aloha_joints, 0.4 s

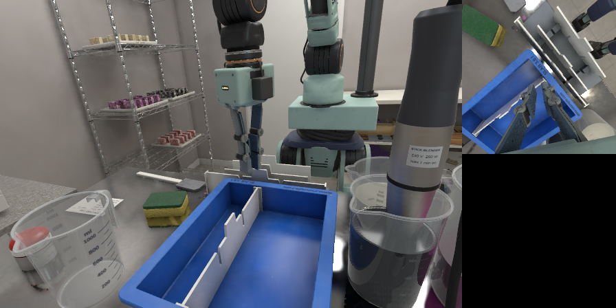R joints 5 28 -7 101 4 52 -80, 511 -99 136, -1 -1 -100, -91 41 0, 15. Torso joints 431. Base. Camera 931 62 334, -84 -40 -37, -40 91 -9
[0.096, 0.489, -0.130, 1.761, 0.066, 0.903, -1.395, 0.11, 0.431, 0.000, 0.000, 0.000]

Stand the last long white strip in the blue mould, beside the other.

[0.158, 0.409, -0.069, 1.889, 0.021, 0.851, -1.669, 0.11, 0.431, 0.000, 0.000, 0.000]
